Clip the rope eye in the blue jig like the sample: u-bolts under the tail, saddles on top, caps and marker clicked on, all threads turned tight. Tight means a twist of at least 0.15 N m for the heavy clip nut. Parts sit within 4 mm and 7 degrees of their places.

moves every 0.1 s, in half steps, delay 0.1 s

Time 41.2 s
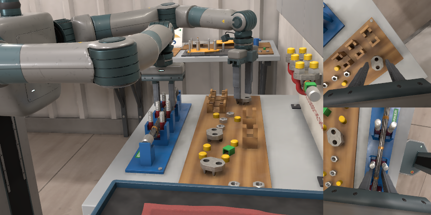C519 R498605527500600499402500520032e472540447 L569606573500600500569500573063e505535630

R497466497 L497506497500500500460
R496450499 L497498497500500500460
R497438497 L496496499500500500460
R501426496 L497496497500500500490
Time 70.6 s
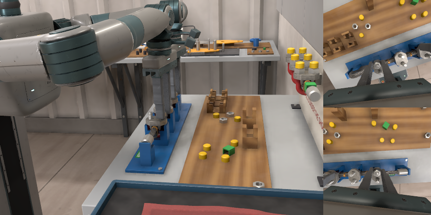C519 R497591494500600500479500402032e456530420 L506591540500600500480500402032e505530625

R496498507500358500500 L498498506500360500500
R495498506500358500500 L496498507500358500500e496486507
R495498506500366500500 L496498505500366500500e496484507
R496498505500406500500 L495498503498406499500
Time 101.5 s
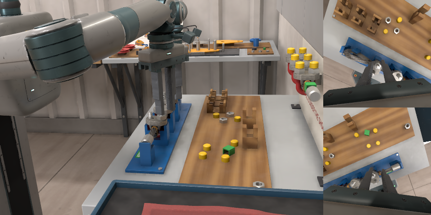C519 R500585480500600500434500425037e450528412 L506593542500600500559500419032e505529626

R541520355500462500500 L497500500500458500468
R541522355498458499500 L498498499500530500500
R540522357498458499500 L500498497498588499500e501506498
R540524357498458499500 L501498496498624499500
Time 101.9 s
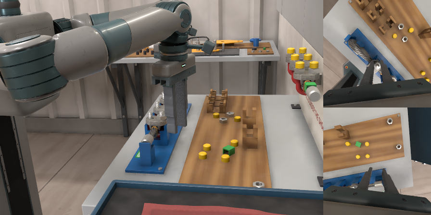C519 R506588458500600501450500413037e443532404 L506593542500600500565500424023e505529626

R539530361498462499503 L499498494500638500500
R534544373498468499500 L499498494500640500500
R529556392498474499500 L498498493500642500500
R520560426e494524495 L497498495500640500500e504510493
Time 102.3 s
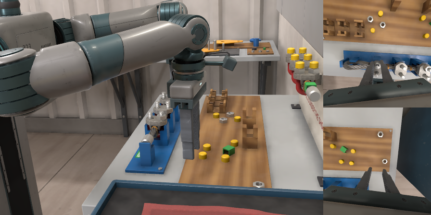C519 R513596432499600501472501404040e435537398 L506593540500600500480500402023e506532625

R511554458 L494498495500640500500
R504538485 L494498495500640500500
R500522497 L493498496500634500500
R499508502498500499500 L494498498500596500500
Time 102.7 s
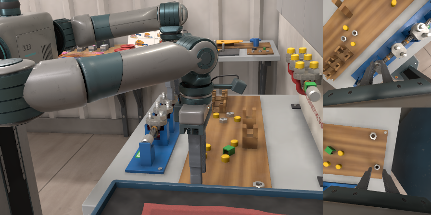C519 R515603427500600501475500403040e435540397 L506593540500600500420500440023e506533624

L497498500498544499510
L499498502498478499509
R499498502 L499498504498428499500e499492502
L499498507499398502500
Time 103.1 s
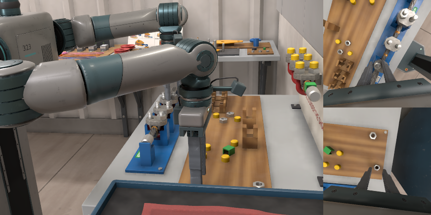C519 R515604427500600500475500403040e434540397 L506593539501600500409501458032e506534624

L499498507499386502500
L499498507499384502500
L498498506500390500500e498490499
L497498503500422500500
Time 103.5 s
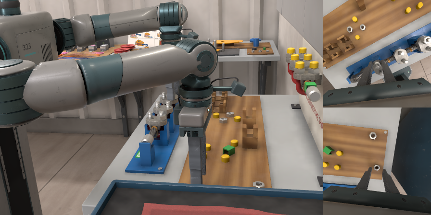C519 R515604427500600500475500403040e435540397 L506593540500600500462500407032e506532625

L496498502500462500468
L496500502500514500500
L497500500500554500500
L497500500500572500500
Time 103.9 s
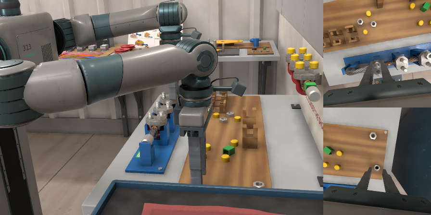C519 R515604427500600500475500403040e435540397 L506593540500600500467500406023e506532625

L497500500500572500500
L497500500500560500500
L497500500500548500500
L497500500500534500500
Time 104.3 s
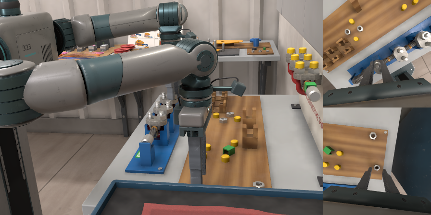C519 R515604427500600500475500403040e435540397 L505593540500600500435500424023e506533625

L497500500500524500500
L499500502500516500500e500498500
hold
hold
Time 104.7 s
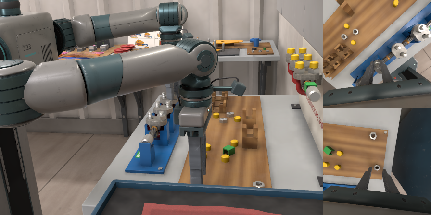C519 R515604427500600500475500403040e435540397 L505593540500600500428500430023e506533625

hold
R499500502500490500500 L499498502500504500510
R499504502500478500500 L499496502500502500509
R500508500500462500500
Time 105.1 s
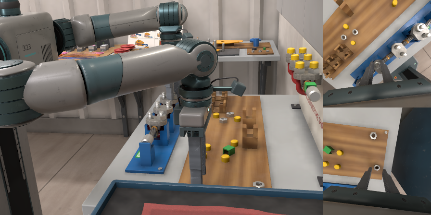C519 R515604427500600500478500403040e435540397 L505593540500600500427500431033e506533625

R500512500500452500500 L497492500
R500518500500452500500 L497482500
R499524502500460500500 L499468502500498500500
R497526500498474499500 L516458503500484500500
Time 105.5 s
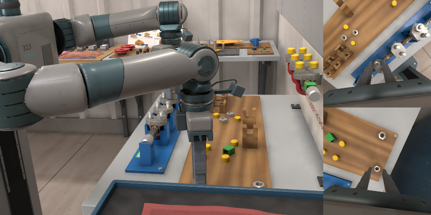C519 R515607427500600500504500400040e435541397 L505591540500600500427500431032e506532625

R497524500 L532456503500468500500
R497514500 L547466502500446500500
R499506502500500500460 L553480502500430500500
L553494502500418500500
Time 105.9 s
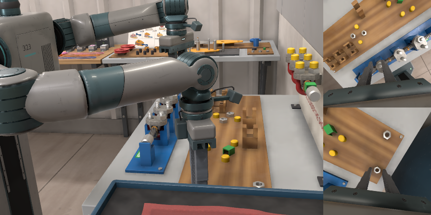C519 R515611427500600500512500401023e435544397 L512584540500600500448500414032e505528624

L550500502501416498503e501492493
L546502504501414498500e501492493
L544502503500414497500e501492493
L542502503498414499500
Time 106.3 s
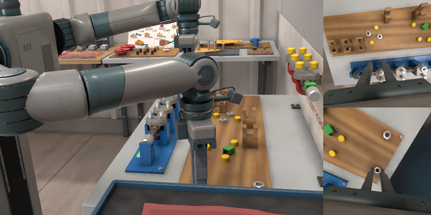C519 R515611427500600500512500401023e435544397 L521585540500600500497500400035e505527623

R499496502 L540504502498416499500
R497484503 L540504502500416500500
R495464506 L538504500500414500503
R487440525500496500500 L537504502500414500500
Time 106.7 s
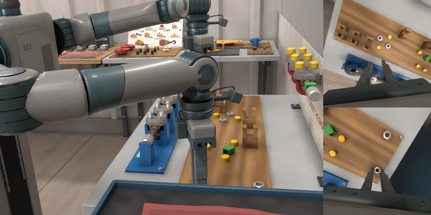C519 R515609427500600500512500401023e435543397 L528586540500600500546500411038e506527622

R477422551500492500500 L536504503498414499500
R462420588500486500500 L537504505498416499500
R450426614500480500500 L539506503498414499500e502496488
R441440632500474503500 L540508502500414500500
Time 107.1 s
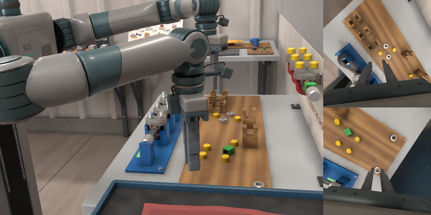C519 R510597439501600499519499402023e435537398 L535587541500600500584500446038e506527621

R437450637500470503500 L540510502501414498500
R435456640500468503500e536474532 L540512502501416498500
R435458640502468501500e541472539 L540516502500416497500
R435458643502468501500e547472546 L542522503498414499500
